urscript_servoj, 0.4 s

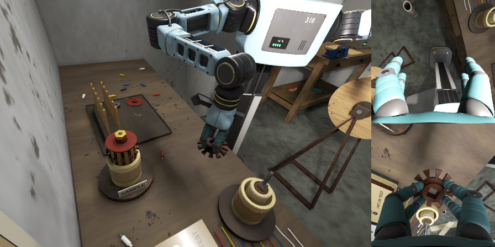R joints 64 67 -69 106 -100 90 71, 453 -317 1022, -1 0 -100, -83 56 1, 35, tips 17 -25 130, 19 26 132, -19 27 131, -19 -25 131. L joints 121 43 -94 104 -64 101 -27, 421 150 1259, 1 0 -100, 0 -100 0, 112, tips 19 66 131, 19 -66 131, -19 -66 131, -19 66 131. Torso joints 808. Base. Camera 819 -469 1390, -76 13 -63, 7 99 11
servoj([1.1257, 1.1721, -1.2080, 1.8526, -1.7434, 1.5719, 1.2430]) # right
rq_move(174) # right
set_thumb([0.017, -0.025, 0.130]) # right
set_index([0.019, 0.026, 0.132]) # right
set_middle([-0.019, 0.027, 0.131]) # right
set_ring([-0.019, -0.025, 0.131]) # right
servoj([2.1151, 0.7521, -1.6376, 1.8150, -1.1139, 1.7629, -0.4761]) # left
rq_move(0) # left
set_thumb([0.019, 0.066, 0.131]) # left
set_index([0.019, -0.066, 0.131]) # left
set_middle([-0.019, -0.066, 0.131]) # left
set_ring([-0.019, 0.066, 0.131]) # left
set_torso([0.808])
set_base([0.000, 0.000, 0.0000])

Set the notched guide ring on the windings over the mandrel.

servoj([1.2987, 0.7703, -1.2149, 1.5276, -1.7770, 1.7205, 1.2462]) # right
rq_move(208) # right
set_thumb([0.018, -0.013, 0.127]) # right
set_index([0.019, 0.005, 0.125]) # right
set_middle([-0.019, 0.007, 0.125]) # right
set_ring([-0.019, -0.005, 0.124]) # right
servoj([2.1153, 0.7539, -1.6370, 1.8170, -1.1127, 1.7627, -0.4754]) # left
set_base([0.000, 0.000, -0.0001])
